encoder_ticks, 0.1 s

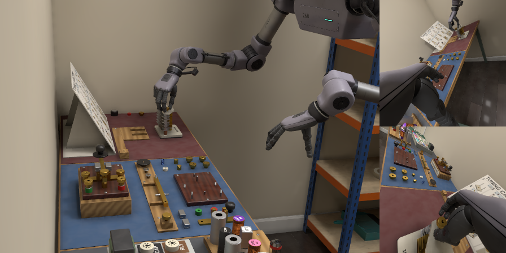R joints 5 25 96 45 -66 -33, 498 -355 131, 4 0 -100, 84 54 4, 32, tips 15 23 124, 23 70 125, 5 71 125, -11 40 66, -27 38 59. L joints -17 37 127 56 -68 -30, 368 288 188, 3 -4 -100, -64 77 -5, 96, tips 15 12 123, 26 -105 124, 5 -106 125, -16 -106 122, -40 -102 103. Torso joints 564. Base. Camera 1228 1324 721, -42 -84 -34, -90 43 5
2099,2331,3142,2557,1298,1672,32,15,23,124,23,70,125,5,71,125,-11,40,66,-27,38,59,1856,2467,3489,2681,1277,1703,96,15,12,123,26,-105,124,5,-106,125,-16,-106,122,-40,-102,103,564,0,0,2048

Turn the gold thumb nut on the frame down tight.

2211,2359,3005,2750,1130,1330,33,15,22,124,23,70,125,5,71,125,-11,40,66,-27,38,59,1857,2468,3489,2681,1277,1704,96,15,12,123,26,-105,124,5,-106,125,-16,-106,122,-40,-102,103,564,0,0,2048
